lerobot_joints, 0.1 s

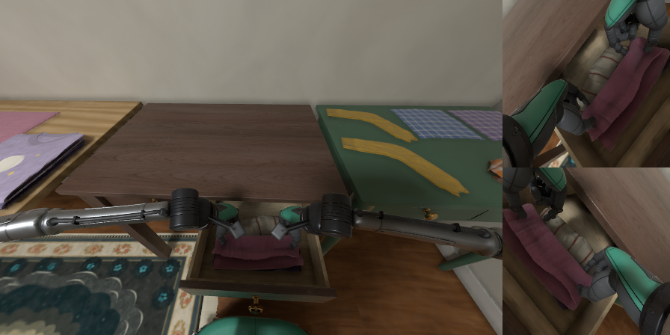R joints 76 55 -90 130 45 -67 62, 388 -85 705, -26 0 -97, 90 36 -24, 18, tips 15 24 124, 15 70 125, 6 43 74, -10 40 66, -22 39 59. L joints 78 56 -92 130 45 -65 61, 388 85 708, -25 0 -97, -90 38 23, 18, tips 15 -24 124, 15 -70 125, 7 -43 74, -10 -41 66, -21 -39 59. Torso joints 155. Base. Head 3 32. Camera 195 5 1195, 69 4 -72, 5 -100 -1
{"right_j1.pos": 75.5, "right_j2.pos": 55.3, "right_j3.pos": -89.7, "right_j4.pos": 129.9, "right_j5.pos": 45.0, "right_j6.pos": -66.7, "right_j7.pos": 61.6, "right_grip.pos": 18, "right_thumb_x.pos": 15.0, "right_thumb_y.pos": 24.1, "right_thumb_z.pos": 124.4, "right_index_x.pos": 15.3, "right_index_y.pos": 70.1, "right_index_z.pos": 125.2, "right_middle_x.pos": 6.0, "right_middle_y.pos": 43.4, "right_middle_z.pos": 73.8, "right_ring_x.pos": -9.9, "right_ring_y.pos": 40.1, "right_ring_z.pos": 65.7, "right_little_x.pos": -21.7, "right_little_y.pos": 38.8, "right_little_z.pos": 59.5, "left_j1.pos": 77.6, "left_j2.pos": 56.1, "left_j3.pos": -91.6, "left_j4.pos": 130.4, "left_j5.pos": 45.4, "left_j6.pos": -64.6, "left_j7.pos": 61.2, "left_grip.pos": 18, "left_thumb_x.pos": 15.0, "left_thumb_y.pos": -24.0, "left_thumb_z.pos": 124.1, "left_index_x.pos": 14.9, "left_index_y.pos": -70.2, "left_index_z.pos": 125.0, "left_middle_x.pos": 6.7, "left_middle_y.pos": -43.2, "left_middle_z.pos": 74.3, "left_ring_x.pos": -9.9, "left_ring_y.pos": -40.6, "left_ring_z.pos": 65.8, "left_little_x.pos": -21.1, "left_little_y.pos": -39.4, "left_little_z.pos": 59.5, "t1.pos": 155.1, "forward.pos": 0.0, "left.pos": 0.0, "turn_left.pos": 0.0, "pan.pos": 3.0, "tilt.pos": 31.9}

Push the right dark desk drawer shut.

{"right_j1.pos": 76.0, "right_j2.pos": 55.6, "right_j3.pos": -89.3, "right_j4.pos": 130.6, "right_j5.pos": 45.8, "right_j6.pos": -67.3, "right_j7.pos": 61.6, "right_grip.pos": 19, "right_thumb_x.pos": 15.1, "right_thumb_y.pos": 24.2, "right_thumb_z.pos": 124.4, "right_index_x.pos": 15.2, "right_index_y.pos": 69.6, "right_index_z.pos": 125.1, "right_middle_x.pos": 6.1, "right_middle_y.pos": 43.0, "right_middle_z.pos": 74.2, "right_ring_x.pos": -10.0, "right_ring_y.pos": 40.1, "right_ring_z.pos": 65.8, "right_little_x.pos": -21.4, "right_little_y.pos": 38.8, "right_little_z.pos": 59.4, "left_j1.pos": 79.2, "left_j2.pos": 56.4, "left_j3.pos": -92.4, "left_j4.pos": 131.1, "left_j5.pos": 46.4, "left_j6.pos": -64.9, "left_j7.pos": 61.6, "left_grip.pos": 18, "left_thumb_x.pos": 15.3, "left_thumb_y.pos": -24.1, "left_thumb_z.pos": 124.0, "left_index_x.pos": 14.7, "left_index_y.pos": -70.6, "left_index_z.pos": 125.1, "left_middle_x.pos": 6.6, "left_middle_y.pos": -43.2, "left_middle_z.pos": 74.4, "left_ring_x.pos": -10.0, "left_ring_y.pos": -40.0, "left_ring_z.pos": 66.1, "left_little_x.pos": -20.8, "left_little_y.pos": -39.5, "left_little_z.pos": 59.7, "t1.pos": 155.9, "forward.pos": -0.1, "left.pos": 0.0, "turn_left.pos": 0.0, "pan.pos": 3.0, "tilt.pos": 31.9}
